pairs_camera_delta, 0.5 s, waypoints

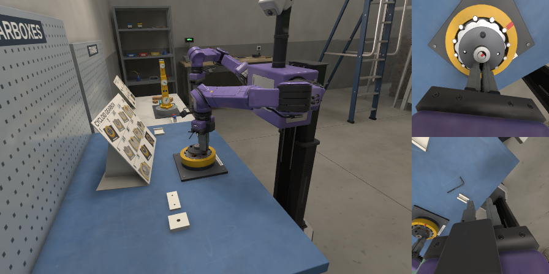R -43 -236 1296, 3 91 41, 47 -38 80, 26. L -8 39 946, 3 91 41, 59 -35 73, 8. Base. Camera 514, -3 -91 -41

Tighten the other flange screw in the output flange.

R: position x=+1 y=+0 z=+0 | L: position x=+1 y=+0 z=+0 rotation rx=+0.0 ry=+1.0 rz=+0.5 grip=+15
